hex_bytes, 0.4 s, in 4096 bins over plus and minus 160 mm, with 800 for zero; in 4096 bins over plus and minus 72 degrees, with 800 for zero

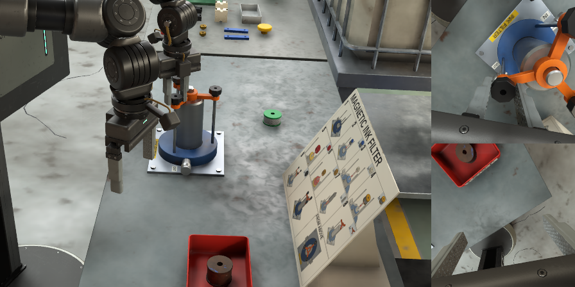R -116 664 966, 0 100 0, -38 0 -92, 110. L -61 749 1410, 0 100 0, 86 0 51, 33. Base. Camera 947, 3 53 85, 100 -5 0

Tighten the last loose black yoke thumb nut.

8008008008008008000007FF800800803806DBBFEF800800800
